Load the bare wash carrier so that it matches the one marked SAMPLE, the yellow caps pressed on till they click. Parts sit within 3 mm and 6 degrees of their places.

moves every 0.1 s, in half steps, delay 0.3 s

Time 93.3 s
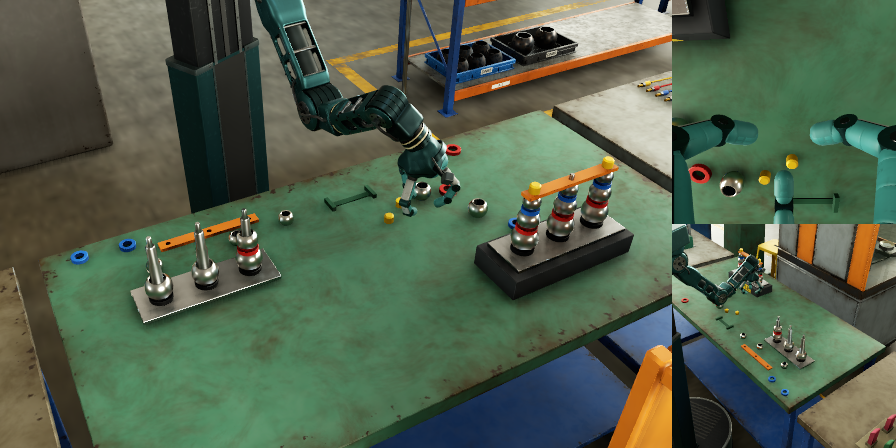C538 R547720547504600499400504505052t500466639i530517639m470517639e493690598

R547524595501478502500
R543526599501478502500
R537526600501478502500
R530528597501480502500
R522524581500482500500
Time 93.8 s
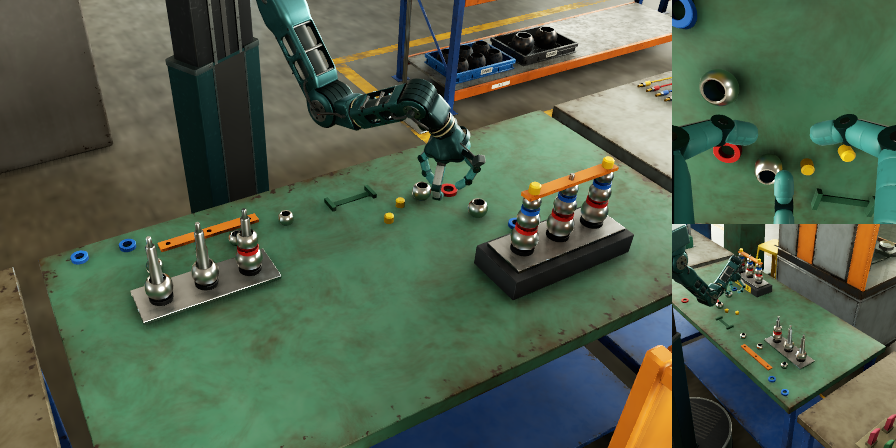C538 R562727571502600500401501484052t500466639i530517639m470517639e498695610

R514520558500486500500
R507510530
hold
R500500500
hold
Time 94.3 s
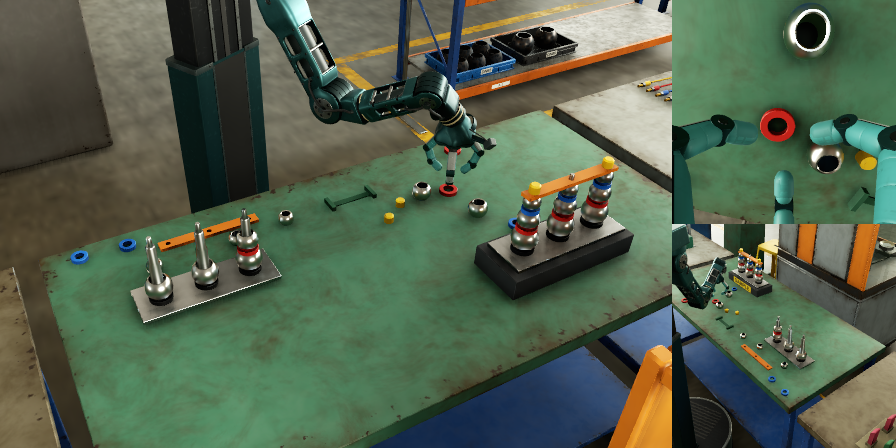C538 R569733595500600499406500467052t500466639i530517639m470517639e499699621

R500504500
R500520500
R498540501
R497548499
R499546498
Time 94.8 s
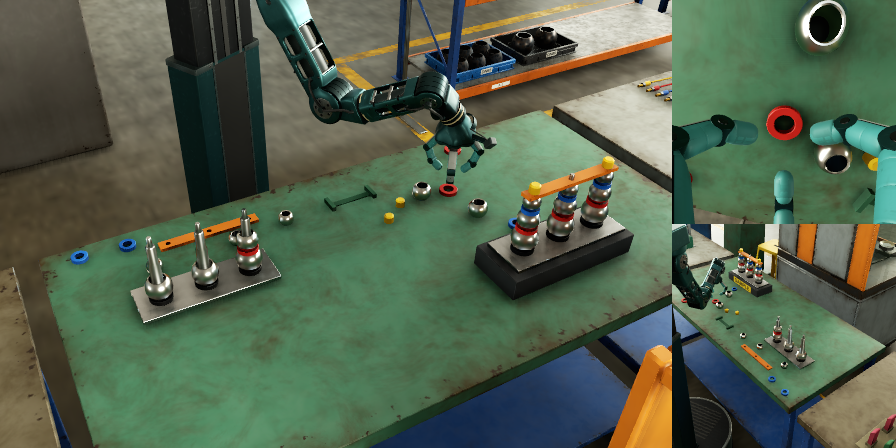C538 R569734596500600499406500467052t500466639i530517639m470517639e499699622

R502536499500500500500
R500526500t500503497i498499497m503499497
R500518500t500509497i493496497m507496497
R500512500t500511498i490494498m510494498
Ri490494500m510494500
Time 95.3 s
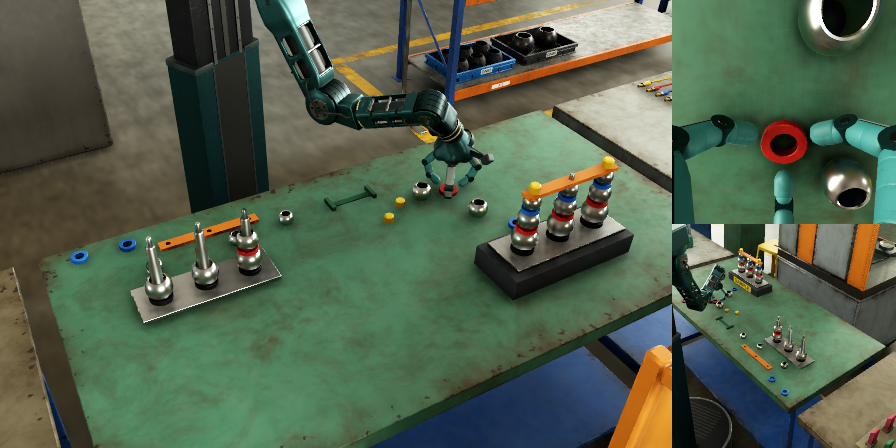C538 R569745596500600500406500467052t500466639i530517639m470517639e496700623

Rt500497501i496498498m504498498
Rt500503496i488493491m512493491
Rt500511493i481489485m519489485
Rt500514492i480489485m519489486
Rt500513493i482489487m517490488
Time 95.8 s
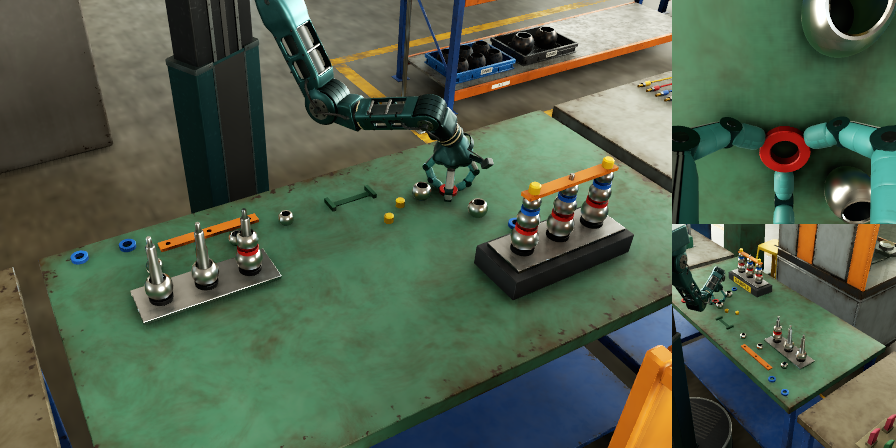C538 R569747596500600500406500467039t500472638i525514638m476514638e496700623

R498498501t500513494i482489488m517490489
R500484500
R500464496
R495442482500504500500
R487428466500510500500
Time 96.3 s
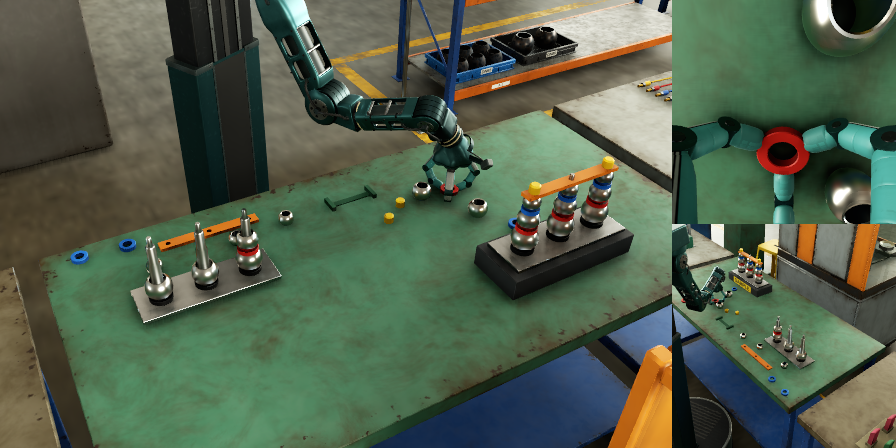C538 R569748596500600500406500467037t500472636i523513635m478513635e496700623

R478426444501516502500
R468432426501518502500
R458440416500522500500t500513493i483489489m517489489
R453448414500524500500i483489489m517489489
R449454414501524502500i483488489m516489489
